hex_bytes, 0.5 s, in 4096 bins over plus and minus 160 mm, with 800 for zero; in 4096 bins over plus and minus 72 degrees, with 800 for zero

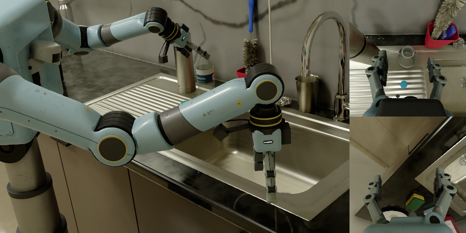R 134 576 878, 0 100 0, 5 0 100, 104. L 27 521 1668, 56 71 44, 62 0 -78, 84. Camera 698, -5 41 91, 99 11 0

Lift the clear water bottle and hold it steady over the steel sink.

8008008008008008000006B7801B107FE8067FC3A3
